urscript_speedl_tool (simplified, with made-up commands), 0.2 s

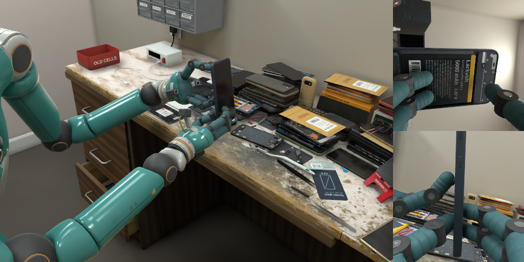R 62 430 795, 59 -13 80, 75 -28 -60, 2, tips 0 -10 145, 12 10 146, -12 8 145. L 42 362 838, 73 -41 -55, -30 -91 28, 54, tips 0 37 146, 12 -35 146, -12 -34 147. Camera 560, 0 52 86, 100 0 0

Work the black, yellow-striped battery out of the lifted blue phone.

right: speedl(in_tool([0.002, 0.002, 0.000, 0.00, 0.00, -0.02]), a=5)
right: rq_move(255)
right: set_thumb([0.000, 0.000, 0.000])
right: set_index([0.000, 0.000, 0.000])
right: set_middle([0.000, 0.000, 0.000])
left: speedl(in_tool([0.002, -0.005, -0.014, -0.02, 0.01, 0.00]), a=5)
left: rq_move(142)
left: set_thumb([0.000, 0.000, 0.000])
left: set_index([0.000, 0.000, 0.000])
left: set_middle([0.000, 0.000, 0.000])
